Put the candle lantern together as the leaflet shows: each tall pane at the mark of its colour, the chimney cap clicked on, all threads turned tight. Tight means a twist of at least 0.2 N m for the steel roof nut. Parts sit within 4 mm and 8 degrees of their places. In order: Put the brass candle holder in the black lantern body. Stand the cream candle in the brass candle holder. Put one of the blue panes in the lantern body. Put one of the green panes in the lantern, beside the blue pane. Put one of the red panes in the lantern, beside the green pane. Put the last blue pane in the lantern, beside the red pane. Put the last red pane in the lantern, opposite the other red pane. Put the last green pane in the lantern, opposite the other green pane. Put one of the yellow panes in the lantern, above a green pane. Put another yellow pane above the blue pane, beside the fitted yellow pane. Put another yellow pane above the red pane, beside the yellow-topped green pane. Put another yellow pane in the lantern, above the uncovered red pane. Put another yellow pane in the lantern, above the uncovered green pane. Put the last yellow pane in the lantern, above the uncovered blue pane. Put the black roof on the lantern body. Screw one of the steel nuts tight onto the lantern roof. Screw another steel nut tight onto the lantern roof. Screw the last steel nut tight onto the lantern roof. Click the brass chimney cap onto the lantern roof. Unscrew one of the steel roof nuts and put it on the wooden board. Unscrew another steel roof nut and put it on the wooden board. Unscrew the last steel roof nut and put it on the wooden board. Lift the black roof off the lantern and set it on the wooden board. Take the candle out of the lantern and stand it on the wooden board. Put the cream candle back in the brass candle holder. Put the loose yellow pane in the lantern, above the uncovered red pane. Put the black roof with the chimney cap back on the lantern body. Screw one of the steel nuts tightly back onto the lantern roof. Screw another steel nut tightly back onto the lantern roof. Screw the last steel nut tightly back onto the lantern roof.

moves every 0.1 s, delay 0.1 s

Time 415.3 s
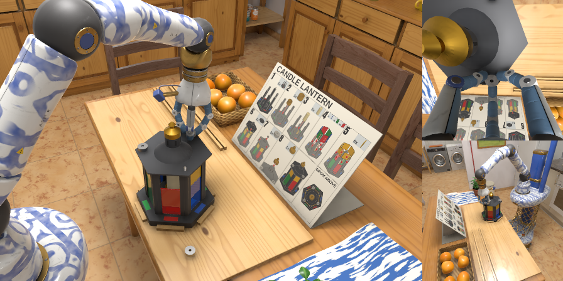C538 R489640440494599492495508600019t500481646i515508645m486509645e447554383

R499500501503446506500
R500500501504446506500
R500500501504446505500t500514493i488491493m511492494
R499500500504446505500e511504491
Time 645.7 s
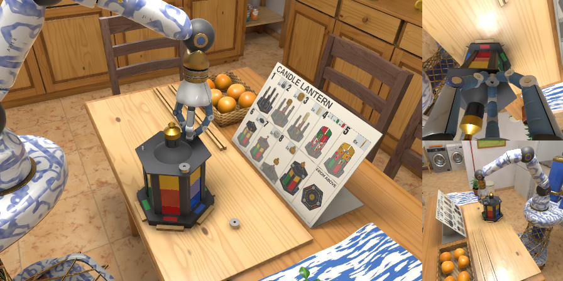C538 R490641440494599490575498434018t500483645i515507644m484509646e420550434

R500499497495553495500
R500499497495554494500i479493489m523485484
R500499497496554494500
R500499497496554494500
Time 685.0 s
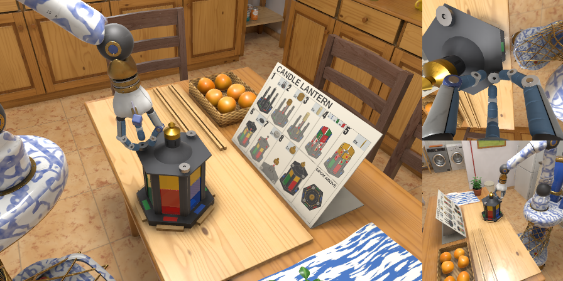C538 R462638425514599500403513521027t500478646i519511646m481511646e384534419

R500504500
R499508499t500502500i498499500m502499500e503502512
R500507500i497498499m503498499e503502511
R500504501t500511496i485492493m514492493
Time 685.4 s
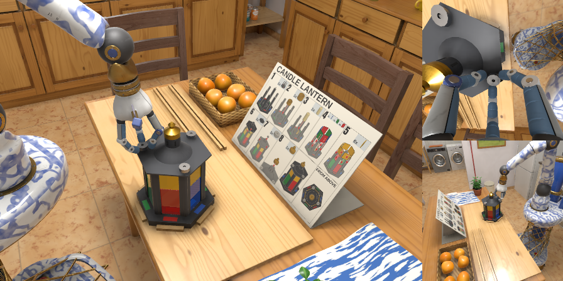C538 R461640425513599500403513521026t500479646i518510646m482511646e384534421

R500502499t500520489i474485483m526485483
R500501500500504500500t500524485i468482476m532482476
R500500500503523500500t500519489i472485481m528484481
R500500500506543499500i472486480m528484479
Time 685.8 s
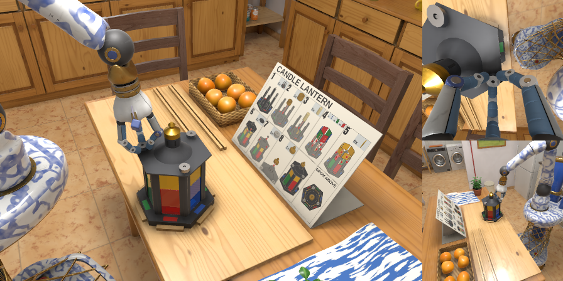C538 R461641425513599500405513528018t500485644i516506645m484509645e385535423

R500500500507551499500t500519489i471488480m529483479e500501509
R501500500507553500500i470489480m528482479
R501500500507554500500m529482478
R501499500507554499500
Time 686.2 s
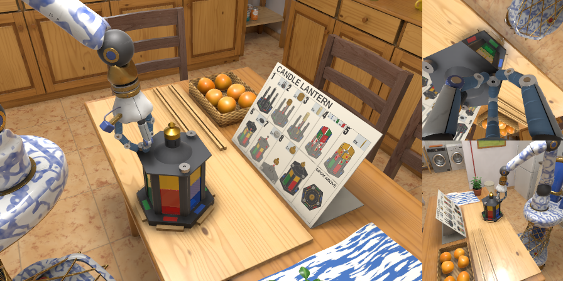C538 R461641425513599500453506588018t500485644i516505644m485510645e385535427

R501499500507553499500i469490480m528481478
R501500500507554499500e500507531
R502500500507554499500i469491480
R502499500507553498500e502513537
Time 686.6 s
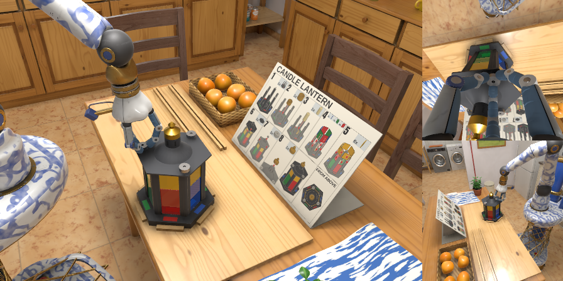C538 R461641425513599500533496594018t500485644i516505644m485510645e384537437

R502499499507553498500i468492479m528480477
R503500499507554499500
R503500498507554499500
R503500498507554498500e507521534
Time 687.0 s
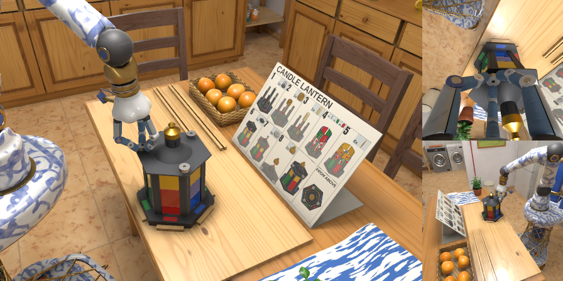C538 R461641426512599500591489540018t500485644i516506645m485509645e385543452

R503500497507554498500i467492479m529481477
R503500497507554498500t500520489m530481476
R503500497507553498500i467492478e511525528
R503500496507554499500
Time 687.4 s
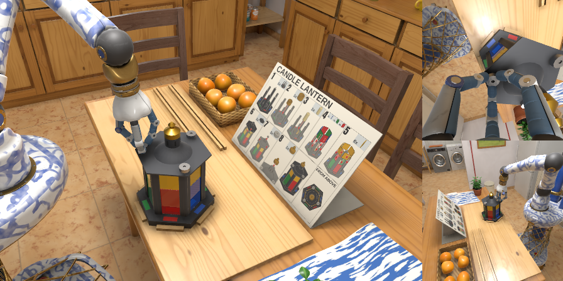C538 R461641426513599500591488459018t500484644i515507645m484508645e388552466

R502500496507554499500
R501502496507553499500i474492484m531484477e511526520
R500502496507554499500i477491486m532487478e513527519
R500502496507554499500t500521488i479491487e513526516
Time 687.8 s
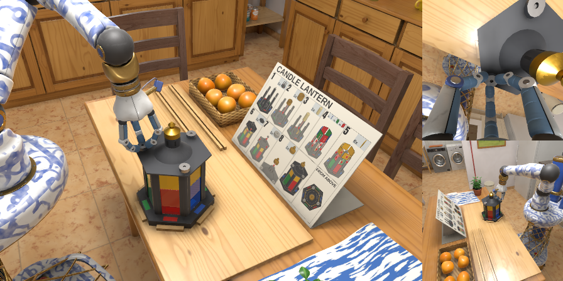C538 R462640426514599500532496405017t500482645i509508642m481504645e392563477

R500502497507554500500i480491488m532489479e513525514
R500503497508554500500t500520489i482491489m531490480
R500503497508554500500e513523510
R501504498507553500500t500514492i481486485m528488482
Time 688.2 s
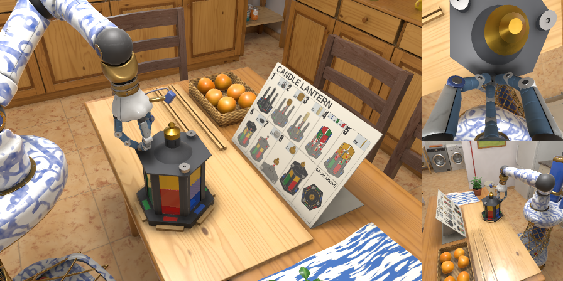C538 R461640426514599500452507413013t500487643i509509643m482505645e396574483

R501504499507553500500t500508495i488490490m521492488e513524508
R502504499507550500500t500497501i501497499m508499497e513522507
R502504499505531500500t500490503i511503503m498505501e509513503
R502503499502511500500t500488504i512504505m497506502
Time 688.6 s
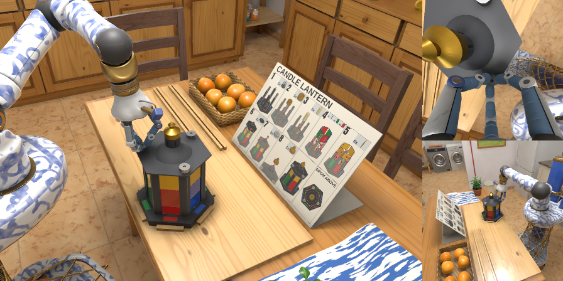C538 R461640426514599499406513469015t500487643i510509642m481506645e400584487

R502500499t500487504i513505505m497506501
R501496499500496500500t500494502i506503503m499506501
R500494499499477501500t500499500i501500500
R500494499498457501500t500502500m501501500e497475488
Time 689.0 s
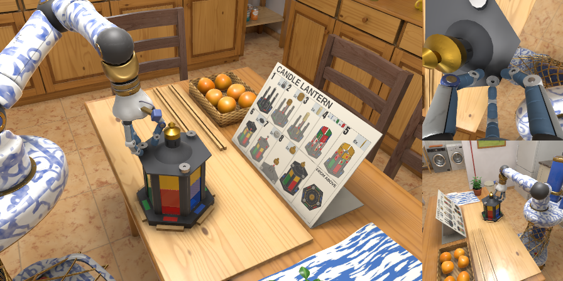C538 R462639425514599500407513467035t500474647i522513647m478513647e401584487

R501497500496449501500e494475488
R500499500493447501500t500503500i497499500m503497500
R499499500491447500500t500503498i495498498m504496498e487481492
R499499500490448499500t500508496i489494495m511493495
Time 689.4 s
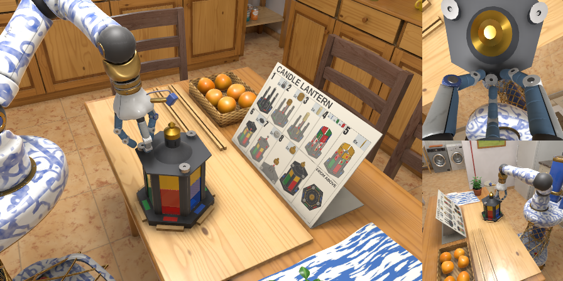C538 R462638425511599502457507410031t500477647i520512647m480512647e399573482

R500500501491447499500t500501500i499499500m501499500e486481491
R500500501493447500500
R500500500493447501500
R500500500493447501500e490477481
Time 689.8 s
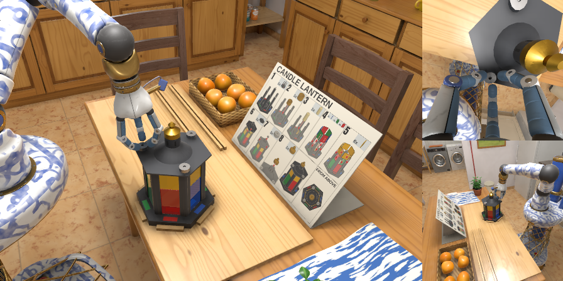C538 R462638425513599500536496407024t500479646i517510646m483510646e393564477

R500499500493448501500
R500500500493448501500i501501500
R500500499493447501500e490477475
R500500500493447501500
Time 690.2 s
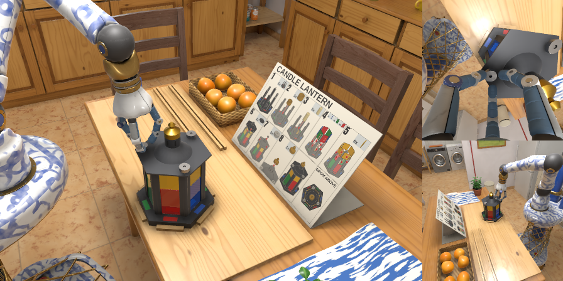C538 R462638425513599500592488463026t500479646i518511646m482510647e388553467

R500500501493447501500
R500499501493447501500e492480469
R500499500493448501500
R500500500493448501500e495484467
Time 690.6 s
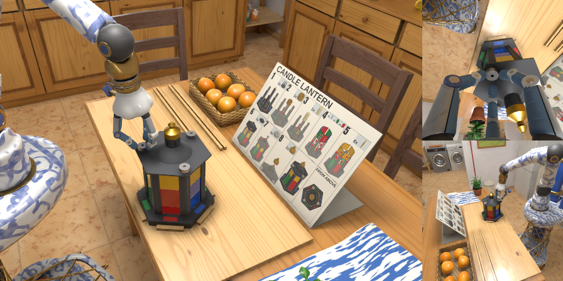C538 R462638425513599500590489543027t500479646i519511646m482510647e385544454

R500500500493447501500
R500500501494447501500
R500500501494448501500e498490465
R500500500493448500500
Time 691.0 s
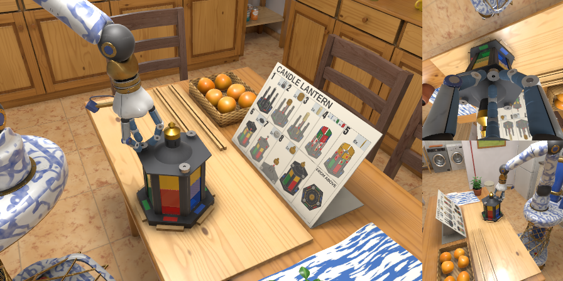C538 R462638425512599500530496595027t500479646i519511646m482510647e384537437

R500500501493447500500e500494472
R500500500493447501500
R500500500493448501500
R500500500493448501500
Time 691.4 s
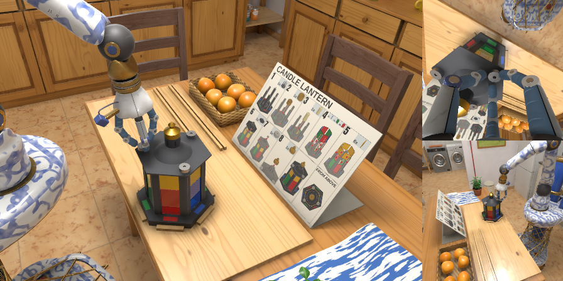C538 R462638425513599500452506587027t500479646i519511646m482510647e384534425

R500500500493448501500
R500500501494451501500
R500500500497470500500
R500500499499490500500
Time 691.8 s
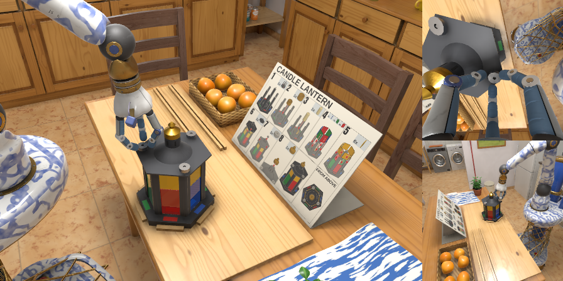C538 R462638425513599500406512531027t500479646i519511646m482510647e384534421

hold
hold
hold
R499504500
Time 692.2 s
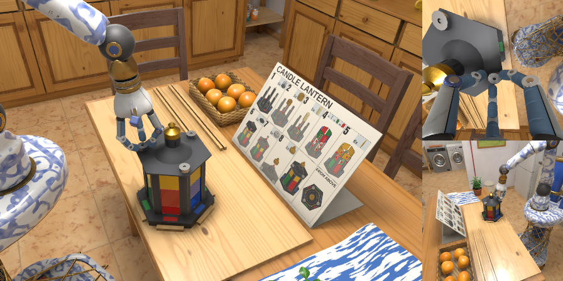C538 R462638425513599500405512528027t500479646i519511646m482510647e384534421

R499508501t500502500i498499500m502499500
R500507501t500503499i497498499m504498499e502502510
R500504500t500512495i485491493m515491492e501502507
Rt500520489i474485483m526485482e500500503
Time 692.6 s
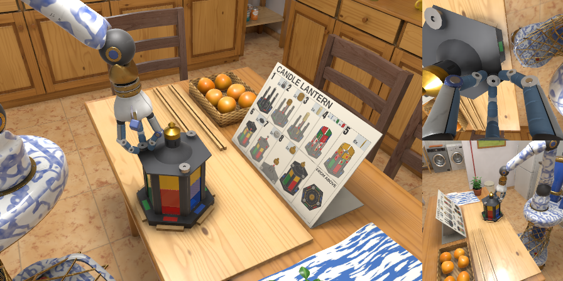C538 R461641426513599500405512528023t500481646i518510646m483509646e385535424

R500501499500504500500t500521489i472484481m528484480
R500500499503523499500t500519489i474485482m527486482
R500499499506543499500m527487482
R500500499507552499500e500502515
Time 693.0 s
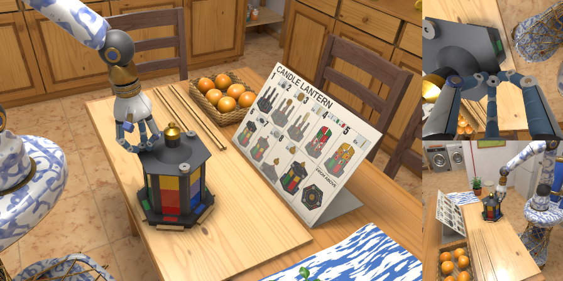C538 R461641426513599500414511550018t500484645i516509645m485507645e385535425

R500500500506553499500t500518490
R500499500507553499500
R500499499507554499500e500507529
R500500499507554499500
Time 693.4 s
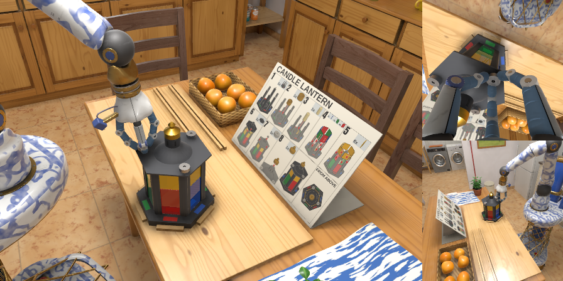C538 R461641425513599500478503598018t500484644i516509645m485507645e385536432

R501500500507553499500e502512536
R501499500507553499500
R501499500506553499500
R501500500507554499500i472487482m526489483e504519535
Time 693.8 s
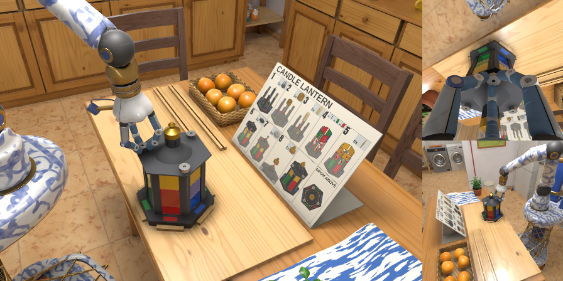C538 R461641425512599500557493582018t500484644i517508645m486507645e385541448

R501500500507554498500
R501499500507553498500
R502499500507553499500e509523531
R502500500507553499500t500516491m524489484
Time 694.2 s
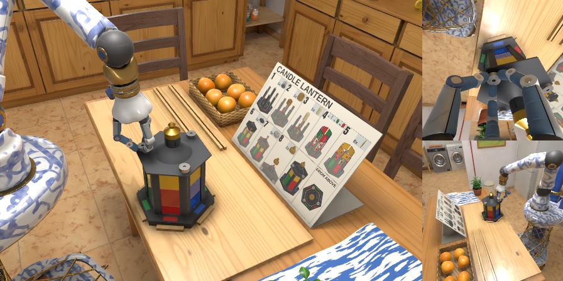C538 R461641425512599500598488513018t500484644i518508646m487507645e387550463

R502500500507553498500
R503499500507554498500i472489482m523490485e510525524
R503499499507554499500
R503500499507553499500t500518490i472488481m524491484
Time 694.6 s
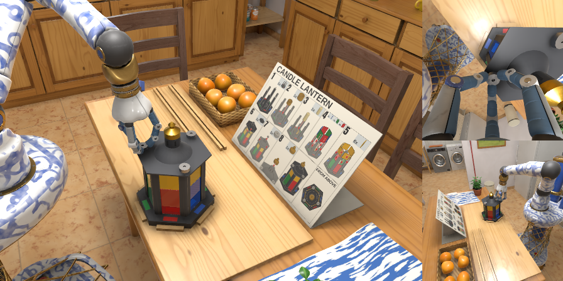C538 R461641426512599500576490436018t500483644i517508646m486506645e391561475

R503500499506553498500e510526517
R503500499506553498500t500519490i472487481m526492484
R503499498507554498500t500520489i472486480m527491483e512525513
R503499497507554499500
